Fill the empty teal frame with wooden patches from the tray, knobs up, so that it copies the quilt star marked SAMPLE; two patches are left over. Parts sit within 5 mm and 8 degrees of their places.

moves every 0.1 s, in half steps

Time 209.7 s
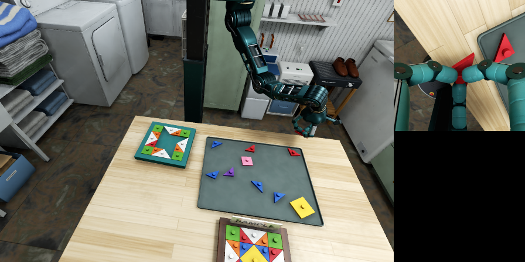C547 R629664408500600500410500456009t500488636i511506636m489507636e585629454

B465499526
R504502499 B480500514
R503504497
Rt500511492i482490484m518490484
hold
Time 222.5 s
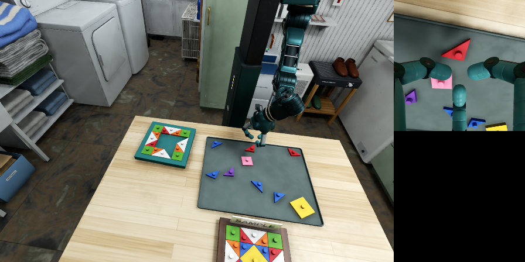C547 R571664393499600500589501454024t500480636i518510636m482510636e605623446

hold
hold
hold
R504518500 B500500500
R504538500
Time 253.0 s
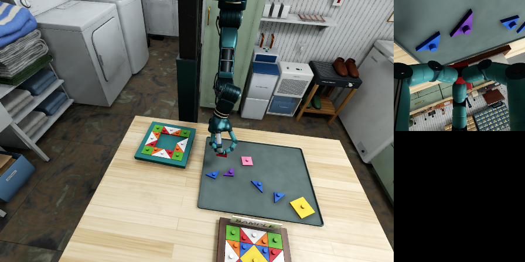C547 R531659369515573433565442452009t500488636i511506636m489507636e538639457

R455512534516474526500
R456510536518474525500
R455510538520476525500
R453510541522476524500
R452510544523476521500
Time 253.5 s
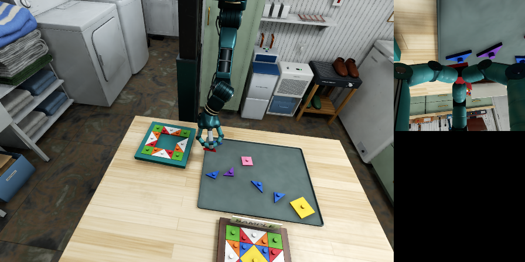C547 R519662380511586450586466461009t500488636i511506636m489507636e535640458

R451508546525478521500
R450506549527478522500
R451504553529478519500t500512492i482490483m518489483
R453504556530480518500
R454502560532482516500
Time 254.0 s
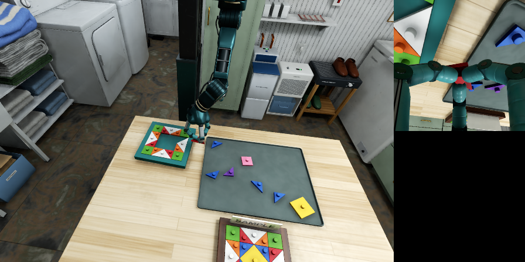C547 R506664393504596473596489474009t500488636i511506636m489507636e532641459

R457500561533482513500
R460500558531480510500
R466500551528478507500
R473502531520472501500
R477502513510466498500
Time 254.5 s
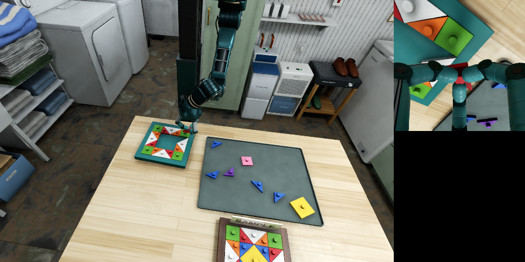C547 R496664407499600498600501492009t500488636i511506636m489507636e529642461

R478502500504460499500
R476502494502460499500
R476500492500460500500
R478500493500460500500
R481500494498460501500
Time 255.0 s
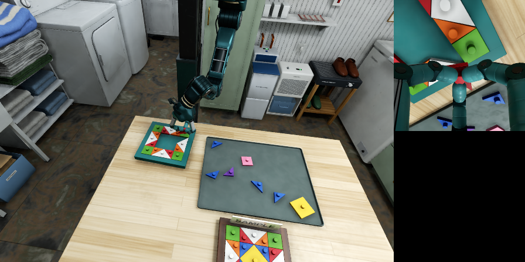C547 R490665406500600500596500527009t500488636i511506636m489507636e525643463

R485502495498462501500
R490502497498476501500
hold
hold
hold
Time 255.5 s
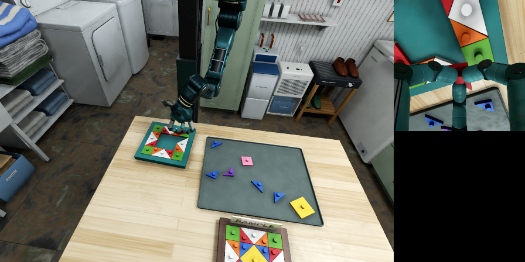C547 R488665405500600499590500544009t500488636i511506636m489507636e524644465

R494506496500484500500
R491514493500470500500
R492528495500472500500
R495534498500482500500
R498526501
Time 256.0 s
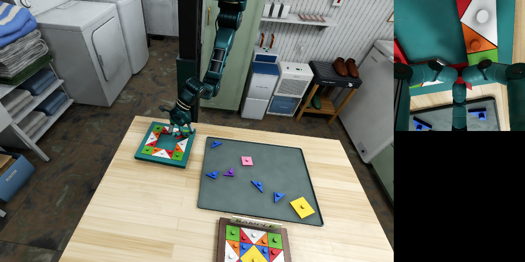C547 R487670404500600500581500559009t500488636i511506636m489507636e523646467

hold
hold
hold
R500508500500498500500
R499514498500496500500
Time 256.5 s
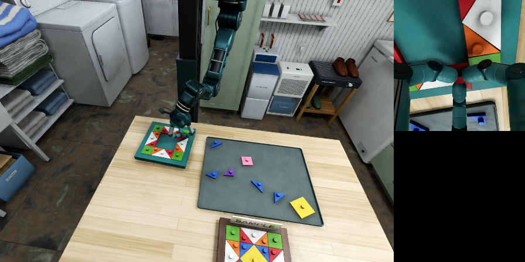C547 R487672404500600500580500560009t500488636i511506636m489507636e523646468

R500518500
R500514500
R500514500
R500512500
R500510500
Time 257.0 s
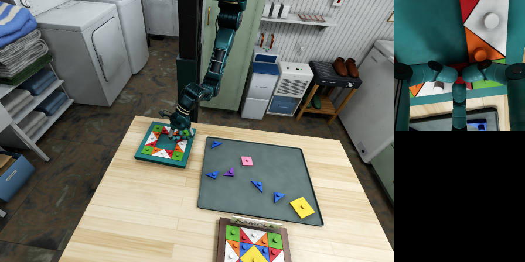C547 R487676404500600500579500561009t500488636i511506636m489507636e524647470

R503508501
R503506501
R503504501
R503504501
hold
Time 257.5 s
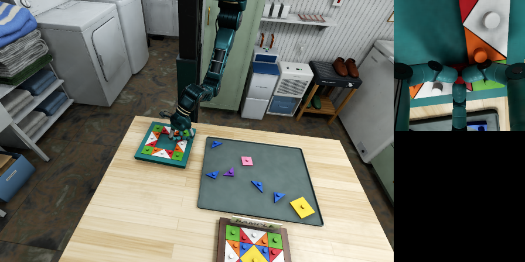C547 R487677404500600499579500561009t500488636i511506636m489507636e524648470

hold
R503500501t500506496i490494492m510494492
Rt500501500i499500500m501500500
R500498500t500499500i501500500m499500500
Rt500498500i502501500m498501500
Rt500498500
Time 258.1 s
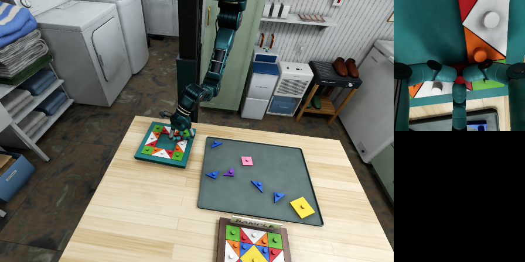C547 R487677404500600500579500561012t500487636i512507637m487507637e524648470

Rt500497499i502501499m498501499
R500498500t500494500i505503500m495503500
Rm496502500
hold
hold
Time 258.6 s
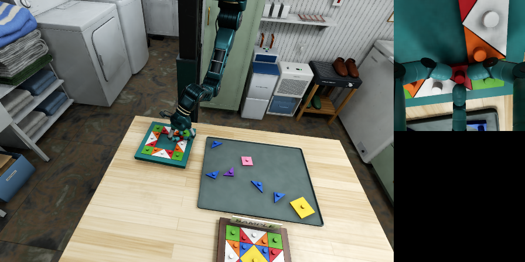C547 R487676404500600500579500561023t500481636i517510636m483510636e524648470

R502480499t500499500
R508460499500498500500
R533446492500494500500
R565448486500488500500
R590462483500484500500
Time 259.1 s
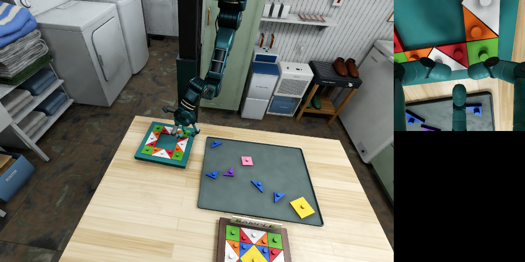C547 R494667403500600499577500564024t500480636i518510637m483510636e526646467

R603478485500480500500
R606494488502480499500
R606504492502480499500
R600518499501482497500
R589528503499482498500
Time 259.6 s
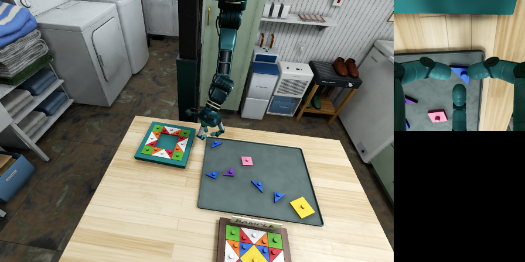C547 R520666400500600500565500576024t500480636i518510637m483510636e538648466

R559534503
R530534501500494500500
R511522500
hold
hold
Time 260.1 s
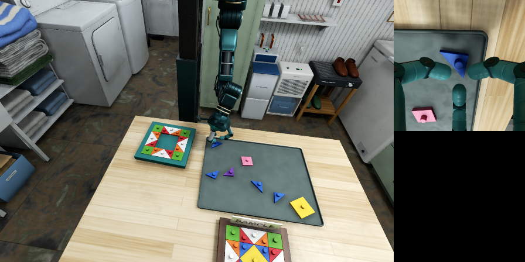C547 R528672401500600500560500580024t500480636i518510637m483510636e542650470

hold
R497512499
R497526499
R498532501
R500530500
R500522500
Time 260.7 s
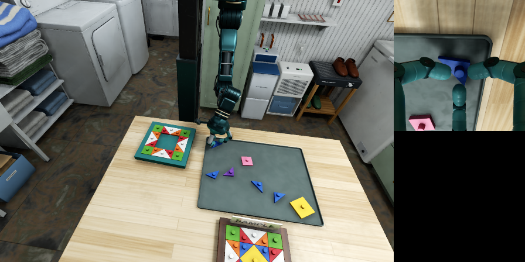C547 R528678400500600500560500580024t500480636i518510637m483510636e541652472

R500514500
hold
hold
R500500500
Rt500505500i496497500m504498500
hold
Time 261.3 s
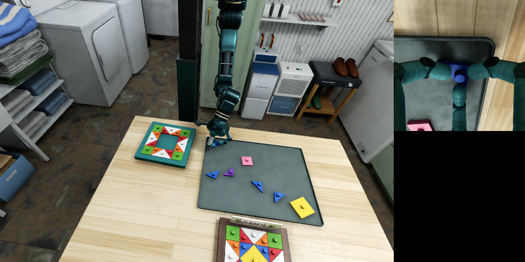C547 R528680400500600500560500580024t500480636i518510637m483510636e542652473

Rt500505500i496497500m504498500
Rt500504500i495497500m504498500
Rt500504500m504498500
Rt500504500i495497500m504498500
Rt500501499i497498498m503498498
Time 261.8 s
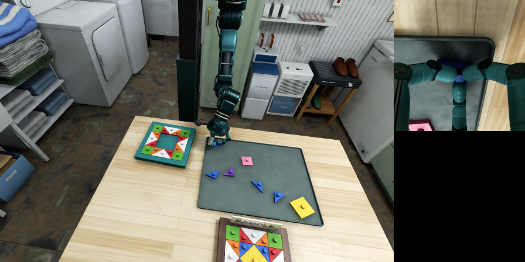C547 R528679400500600500560500580010t500487637i511507638m488507637e542652473

Rt500506494i490494491m510494491
Rt500511490i484490484m516491485
Rt500513490i482490483m518490484
Rt500512491i482490484
hold
hold
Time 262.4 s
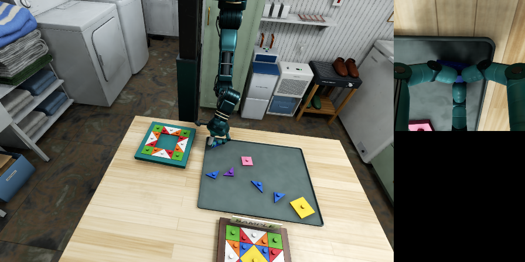C547 R528680400500600500560500580009t500488635i511506636m489506636e542652473

R500480500
R494456500
R467434502
R433428504500498500500
R405446510
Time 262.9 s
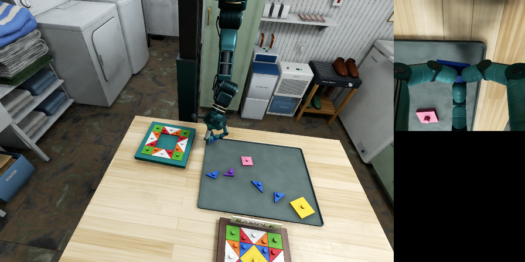C547 R522668401500600499560501580009t500488635i511506636m489506636e538649468

R396470514
R411488514500498500500
R438496513
R471500507
R490500502
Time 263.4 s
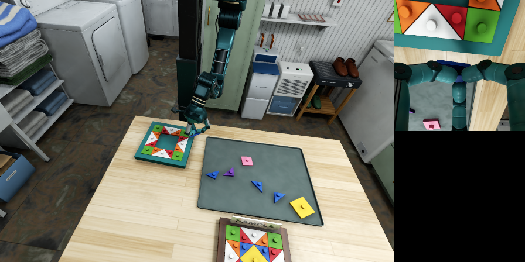C547 R503664404500600500559500581009t500488635i511506636m489506636e528647468

R500500500
hold
B499500500
B492500501
B479500504
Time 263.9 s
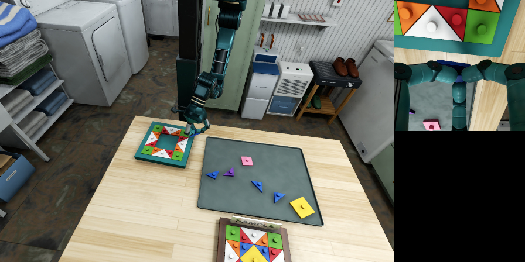C547 R502664404500600500558500581009t500488635i511506636m489506636e528647468

B464500506
B451500507
B442500508
B438499510
B439499511
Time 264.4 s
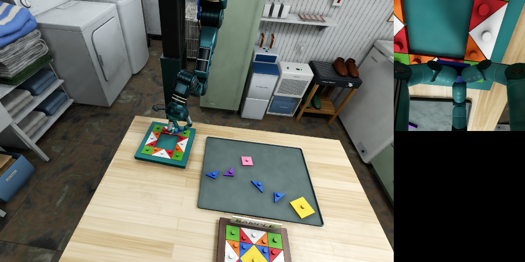C547 R481664407500600500556500583009t500488635i511506636m489506636e505647472

B446499509
B456500505
B469500504
B484500502
hold
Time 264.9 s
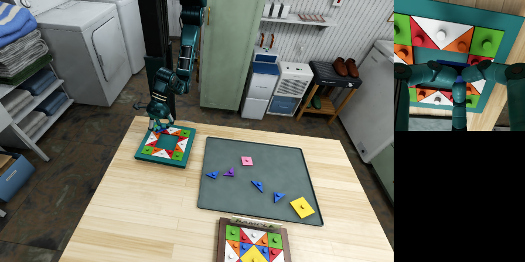C547 R463664409501600500554500584009t500488635i511506636m489506636e486647475

hold
hold
hold
hold
R498514501
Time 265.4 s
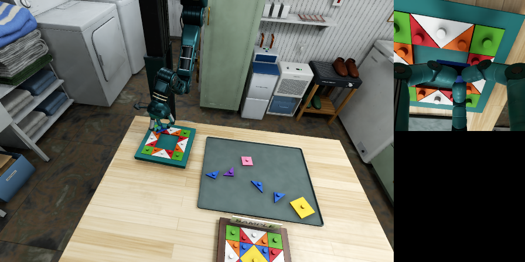C547 R463664409500600500554500584009t500488635i511506636m489506636e486647474

R502526499
R504532500
R502526499
R500516500
hold
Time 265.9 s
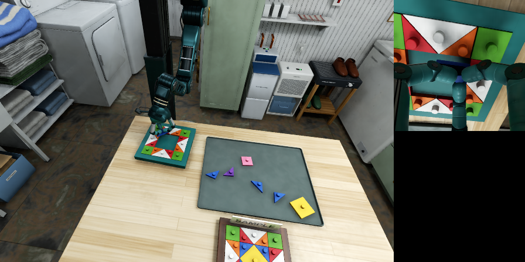C547 R464670409500600500554500584009t500488635i511506636m489506636e487649477

hold
hold
R503508501
R503514501
R502518499
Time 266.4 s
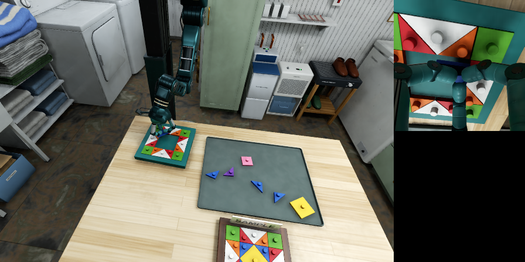C547 R464672409500600500554500584009t500488635i511506636m489506636e487650478

R502514499
R500514500
R500512500
R498510501
R499508503
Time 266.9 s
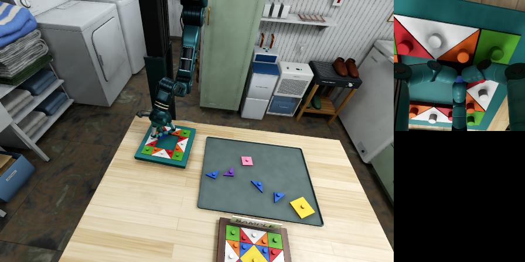C547 R464675409500600500554500584009t500488635i511506636m489506636e488651479

R499506503
R499504503
R499502503
hold
hold
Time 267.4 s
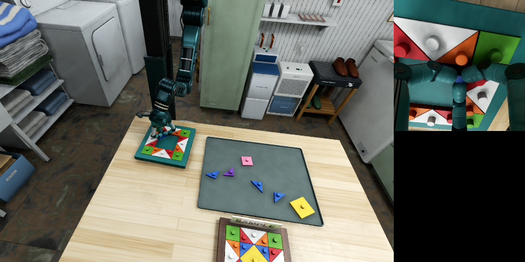C547 R464676409500600499554500584009t500488635i511506636m489506636e488651480

R500502500
Rt500509494i486492488m514492489
R500500500t500503498i495497496m505497496
Rt500499500i501500500m499500500
R500498500t500498500
Rt500498500i502501500m498501500
Rt500497500i502501500m498501500
R500498500t500495500i506503500m495503500
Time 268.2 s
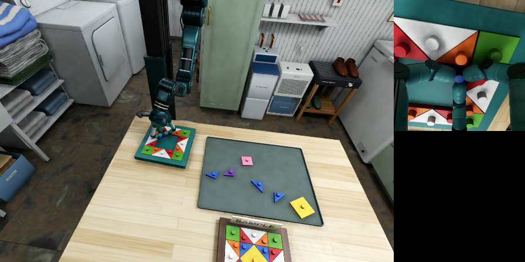C547 R464676409500600500554500584013t500486636i512507636m487507636e488651480

hold
Rt500496500
Rt500498500
Rt500499501
R500496500
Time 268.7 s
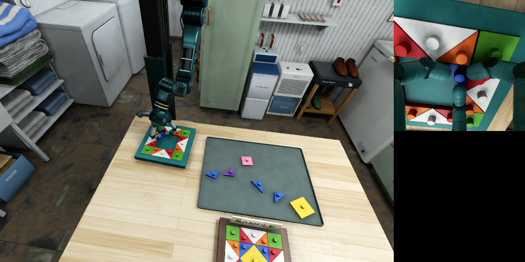C547 R464676409500600500554500584024t500480636i517510636m482510636e488651480

R502478499i502501501
R509460495500498500500
R537450480500490500500i501500500
R569452461500482500500i499500500
R591466453500476500500
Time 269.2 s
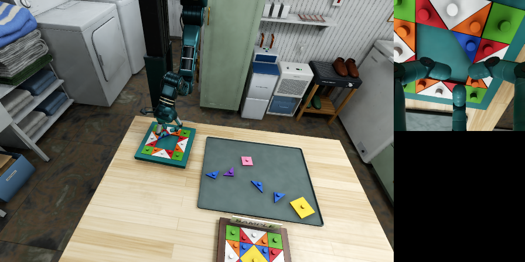C547 R473666404500600499547501588025t500480637i518510637m482510636e490648474

R600482454502474499500
R606492458502474499500
R607496462499474498500
R609500467497476499500
R612500473497476499500
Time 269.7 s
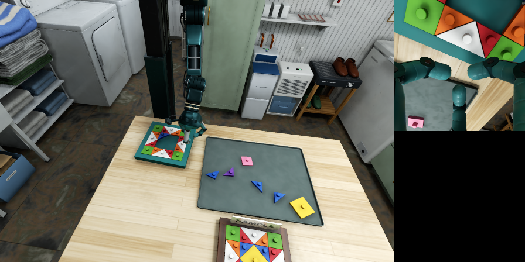C547 R501664394500600500526500597024t500480637i518510637m482510636e501642467

R612500479500476500500
R611498484500476500500
R613498487499476498500
R612498492499476498500
R613500498499476498500
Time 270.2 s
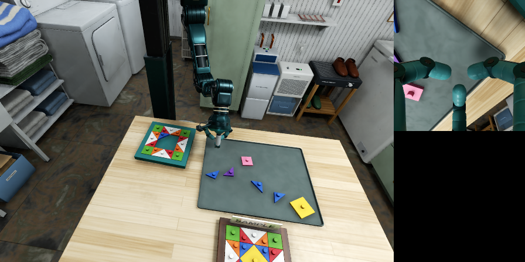C547 R530664390500600500505500600024t500480637i518510637m482510636e514638464

R614500502499476498500
R614500508500476500500
R612498513498476501500
R609498517497478499500
R601498519499480498500
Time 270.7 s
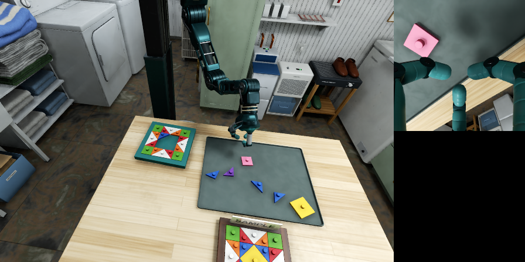C547 R558664393500600500484500599024t500480637i518510637m482510636e527633465

R579500517499484498500
R554500514500488500500
R528500507
hold
hold
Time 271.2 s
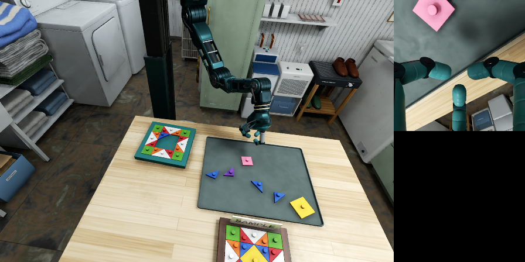C547 R568664395500600500477500597024t500480637i518510637m482510636e533631466

hold
hold
B501500501
B510500509
B525501524
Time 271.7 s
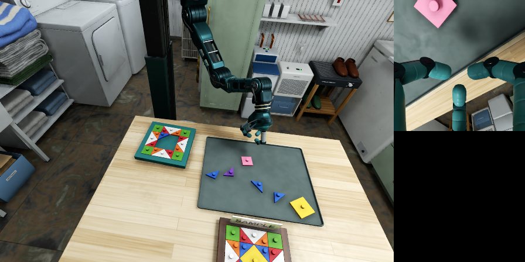C547 R572664396501600500476500597024t500480637i518510637m482510636e535631466

B540501540
R514504503 B549502548
B549502547
B539501538
B522501521
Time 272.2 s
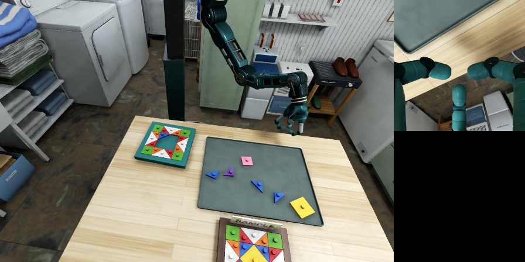C547 R614665411499600500462500592024t500480637i518510637m482510636e565631474

R486494497 B510500503
B512500487
B523500474
R506504498 B537499463
B547498451
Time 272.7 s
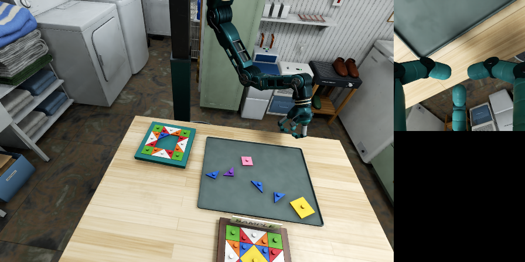C547 R615664403500600500469501595024t500480637i518510637m482510636e573631471

B557497442
B563497437
R495500498 B568496433
R499502498 B569496430
B568496431
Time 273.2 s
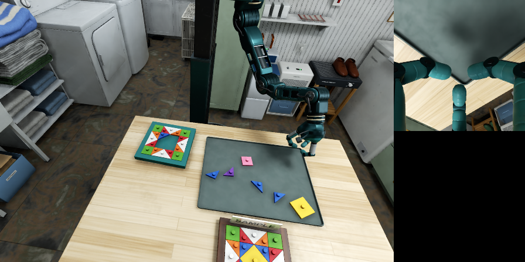C547 R617664379500600500491500600024t500480637i518510637m482510636e591631455

B565496435
R497498499 B560496440
B551497449
R498498501 B541498460
R499498503 B530499472
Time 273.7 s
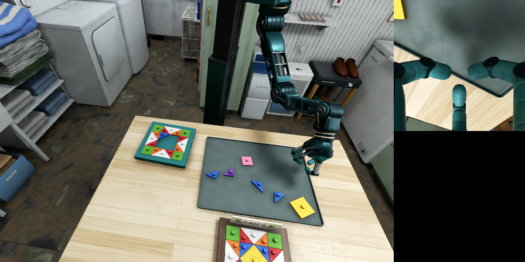C547 R614664360500600500509500600024t500480637i518510637m482510636e603631438

B519499483
R501498504 B507499491
B502499487
B502499474
R494498500 B505499456
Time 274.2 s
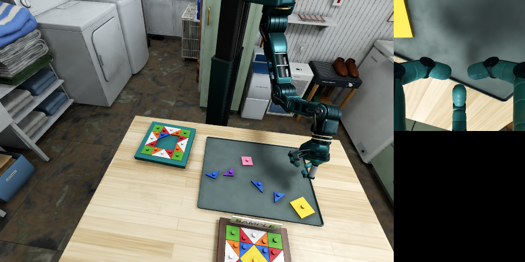C547 R607664355500600500517500599024t500480637i518510637m482510636e604631434

B506499443
R499502496 B507499433
B508499427
B508499425
R498500501 B508499428
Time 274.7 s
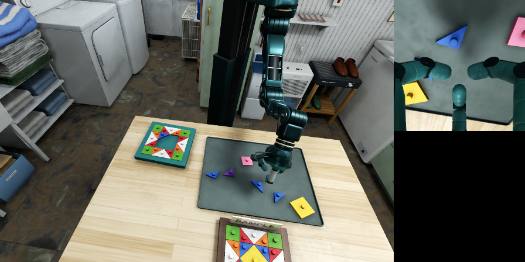C547 R571664350500600500541500591024t500480637i518510637m482510636e587631427

B507499434
B506499443
R503500501 B505499456
R503498501 B503499471
hold
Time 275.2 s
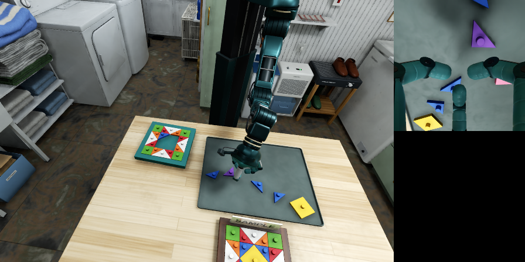C547 R547664351500600500555500584024t500480637i518510637m482510636e574631425

R504498500
R504500500
hold
hold
hold
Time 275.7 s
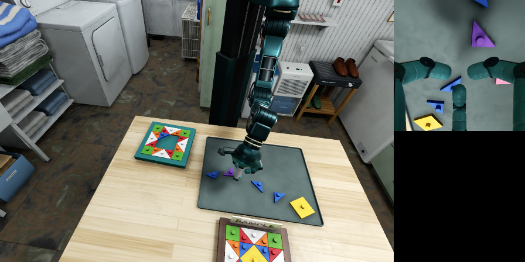C547 R548664351500600500555500584024t500480637i518510637m482510636e574631425

R521500488500496500500
R547500476500490500500
R575498461500484500500
R590500455500480500500
R602504453500478500500
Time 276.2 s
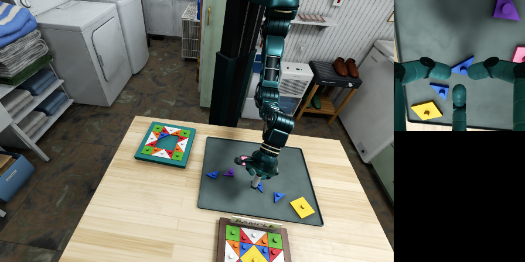C547 R563664343500600500544500590024t500480637i518510637m482510636e580628421

R602508459500478500500
R598518465500480500500
R587526471499482498500
R561534481499488498500
R533532490
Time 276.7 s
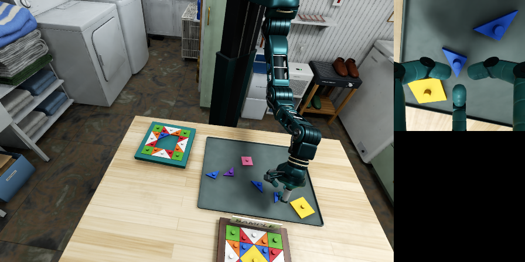C547 R584670336500600501531499595024t500480637i518510637m482510636e591623417

R511522496498498501500
hold
hold
hold
R500514500
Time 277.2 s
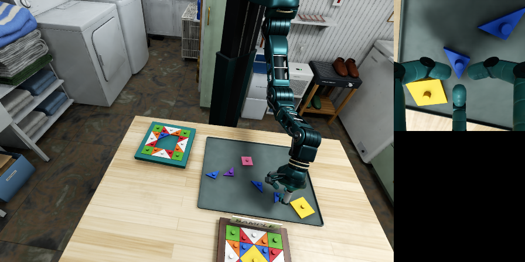C547 R585672335500600500530500595024t500480637i518510637m482510636e592624418

R500526500
R501532502
R501528502
R500522500
R500514500
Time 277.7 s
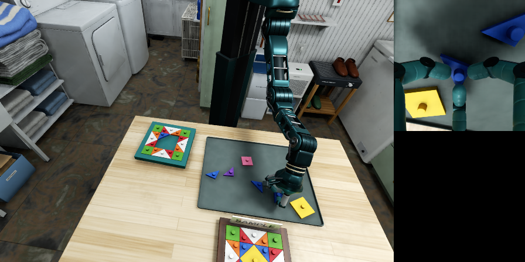C547 R585679335500600500530500595024t500480637i518510637m482510636e592625418

R500506500
hold
hold
Rt500503500i497498500m502499500
Rt500505500i495497500m504498500
Rt500505500
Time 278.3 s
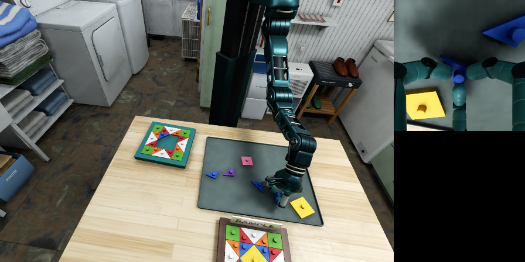C547 R585680336500600500530500595022t500481637i516509637m483510636e592625418

Rt500504500i495497500m504498500
Rt500504500i495497500m504498500
Rt500504500i495497500m504498500
Rt500499500i499499499m501500500
Rt500504496i493496494m507496495
